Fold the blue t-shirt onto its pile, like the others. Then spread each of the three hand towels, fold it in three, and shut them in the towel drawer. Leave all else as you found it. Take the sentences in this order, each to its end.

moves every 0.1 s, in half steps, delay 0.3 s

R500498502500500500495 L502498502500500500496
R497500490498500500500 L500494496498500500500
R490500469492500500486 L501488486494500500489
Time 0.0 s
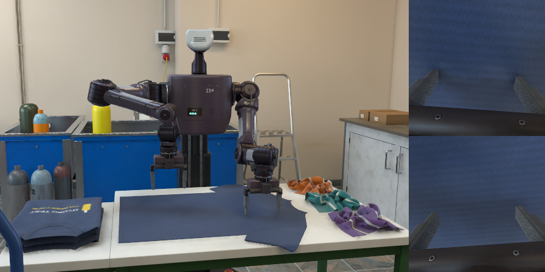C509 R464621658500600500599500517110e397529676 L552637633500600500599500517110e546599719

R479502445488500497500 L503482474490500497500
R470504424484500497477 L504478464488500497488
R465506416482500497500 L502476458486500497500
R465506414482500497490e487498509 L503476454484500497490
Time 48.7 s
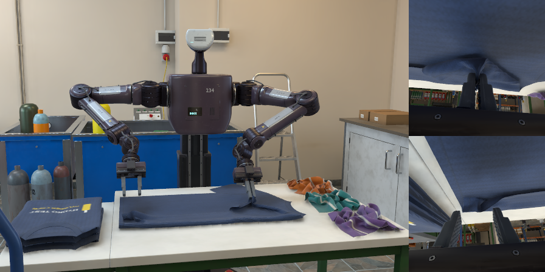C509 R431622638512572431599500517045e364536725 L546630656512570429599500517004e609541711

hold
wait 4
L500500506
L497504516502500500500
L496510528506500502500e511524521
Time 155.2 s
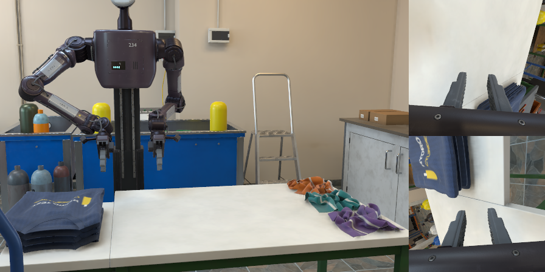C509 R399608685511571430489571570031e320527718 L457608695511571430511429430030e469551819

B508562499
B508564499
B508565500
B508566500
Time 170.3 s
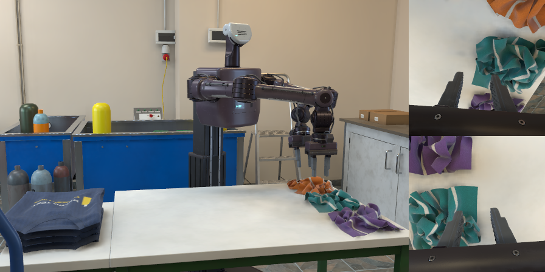C509 R608606648501600495401500484039e536524658 L603606686505595470599500517039e644539765

R503550502501500496500e510508507 L501548496501500496500e500488490
R503560502e511512508 L502558494501502496500e494502488
R503564502501500496500e513524509 L502562494501502496500e492514487
R504564501501502496500 L501564496501500496497
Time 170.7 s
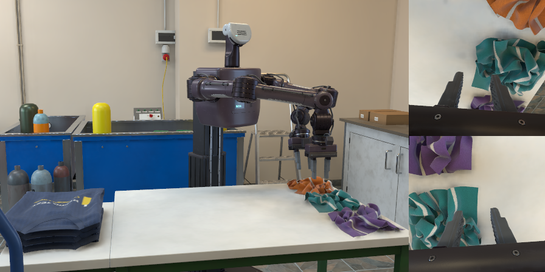C509 R609610648502600495401501484039e536524658 L603611686506595470599499517039e644537764

R503566502501502496500 L501562496501500496500
R505562503499500494500 L501560496501500496500
R503546502 L502546497
R500528500500500497500 L500528497500500497500
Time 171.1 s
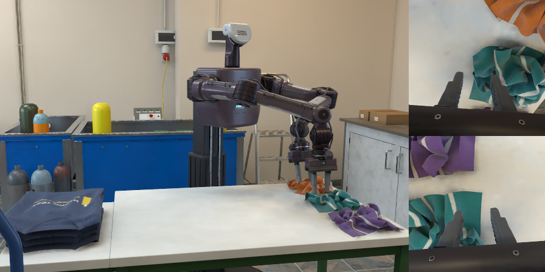C509 R611625648505600496401504485039e538531660 L604625684509595471599495516039e642542761

R499516502 L499516502
R498512503 L499510502
R496512502 L499512502
R497514500 L497516500
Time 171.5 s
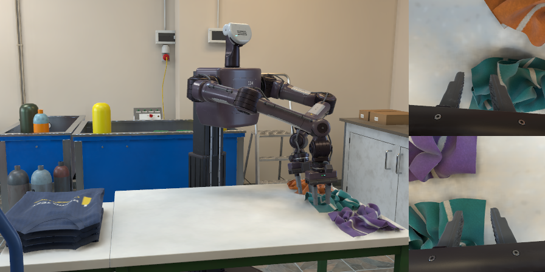C509 R612634648507600496401506484039e539535661 L604634683511595471599493516036e640546760

R499516502 L497518500
R498518503 L499518502
R496514502 L499512502
R497506500 L499506502
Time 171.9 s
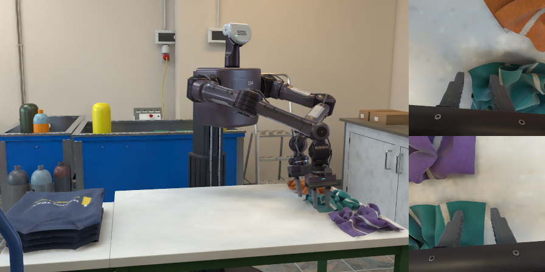C509 R612638648507600496401506484039e540537662 L604637683511595471598493516036e639548760

R497502500
hold
hold
R497502500501500498495 L499502502500500500496
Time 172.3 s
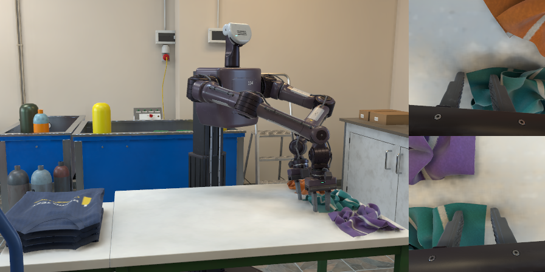C509 R612640648507600496401506484039e540539662 L605639683511595471598493516036e639548760

R499502502501500498490 L499502502500500500491
R502502501 L500502503501500498500
R503502502500500497485 L503502502500500497487
R508502503 L506502502501500496500
R509502504501500496493 L508502503501500496494
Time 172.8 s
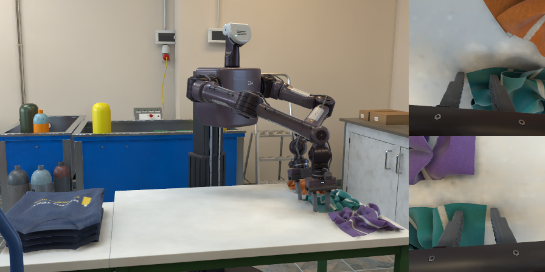C509 R611640648507600496401506484038e540539663 L604639683511595471599494516028e639549760

R508502503501500496500 L510502502501500496500
R508502503502500494495 L510502502501500496496
R509502504500500493500 L510502502501500496500
R508502503500500493495 L509502504502500494495
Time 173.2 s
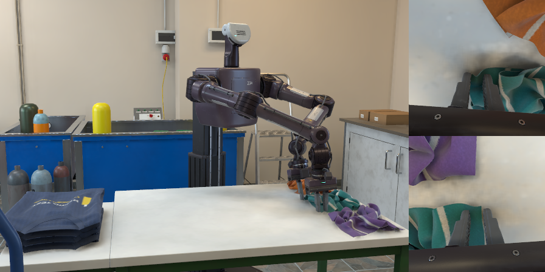C509 R612640648508600496401508485019e540539662 L605639683513595471598491515017e639548760

R509502504500500493500 L510502502501500491500
R508502503501500491497 L509502501501500491497
R509502504502500490500 L510502502501498491500
R503502502501500491500 L506502502501500491505e493492483
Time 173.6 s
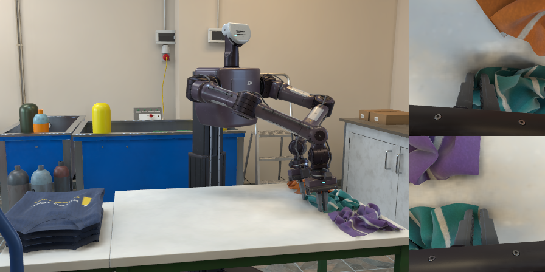C509 R613640648512599497402511484010e538539661 L606639684516594471598488515009e639548759

R503502502500500493500 L506502502500500493500
hold
hold
L502502501501500498495
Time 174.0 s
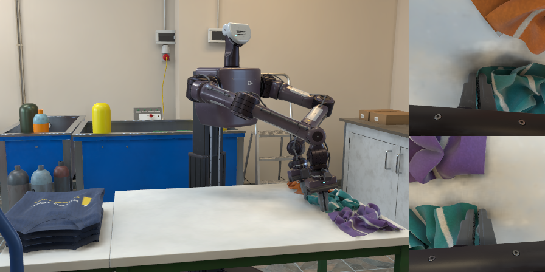C509 R615640649518598498403518484005e535539659 L607639684521594472597482515003e638547757

hold
hold
hold
hold
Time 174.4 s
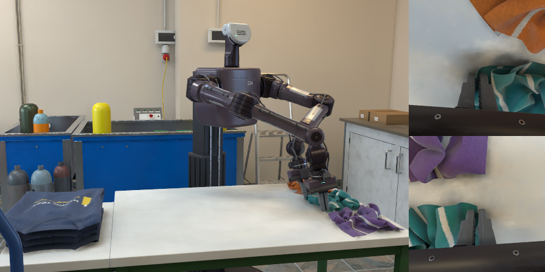C509 R615640649519598498403518484005e535539658 L608639684522593472597481515005e638547756

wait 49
R499502502501500498510
hold
hold
hold
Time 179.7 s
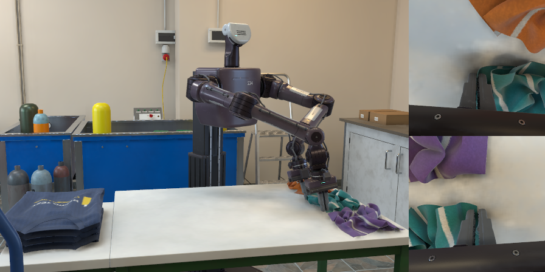C509 R615640649519598498403519485005e535539658 L608639684522593472597481515002e638547756

hold
R494504501499500502500
R493500500498500503504
R493492500498500506500
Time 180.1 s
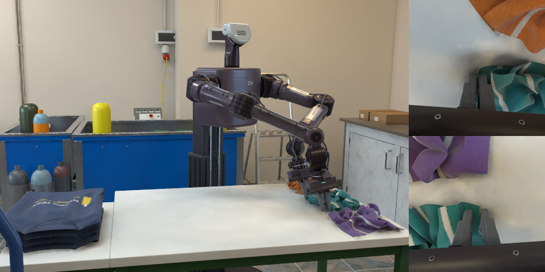C509 R616640649520598498403519485015e535539658 L608639684522593472597481515002e638547756

R494484501499500512509
R500478503497500518500
R510482502496500519506
R520492502497500518500
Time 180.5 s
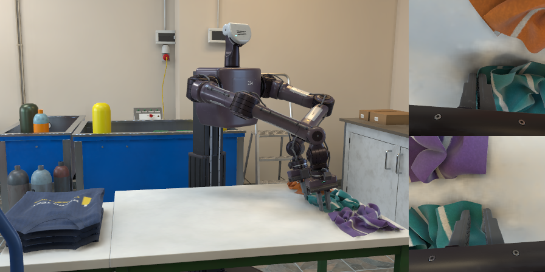C509 R615638649515599498402515485027e537538660 L608639684522593472597481515002e638547756

R521498505498500513500
R515496506497500508500e553520581
R508496503
R499502502
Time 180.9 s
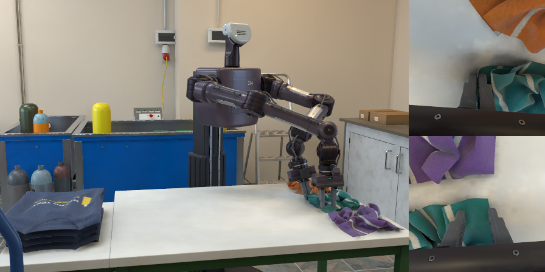C509 R619637649502600496401502484033e552540675 L608639684522593472597481515002e638547756

R494512501
R493518500e506518519
R493516503e502512511
R493510503e499508504
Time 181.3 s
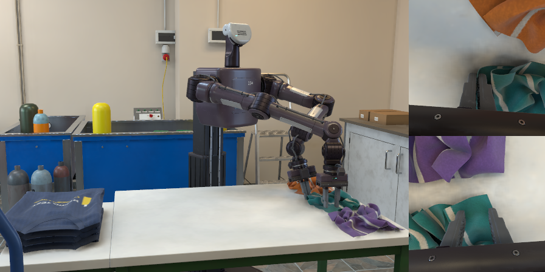C509 R621638649501600495401500484033e556543683 L608639684522593472597481515002e638547756

R492504504e502506501
R492504504e500506503
Re500504503
hold
